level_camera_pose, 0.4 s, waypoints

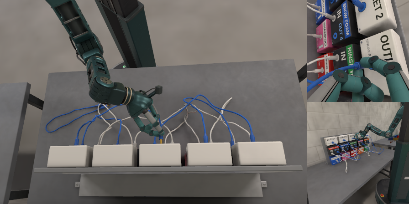R -62 746 151, 56 47 -68, -52 -44 -73, 21, tips 0 29 106, 12 7 152, -11 6 153. Base. Camera 1799, -11 94 32, 99 11 0
R484686288556547432448456427021t500500500i500500500m500500500 B500500500

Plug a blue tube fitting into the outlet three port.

R484686286556547432448456427006i481488488m519489488
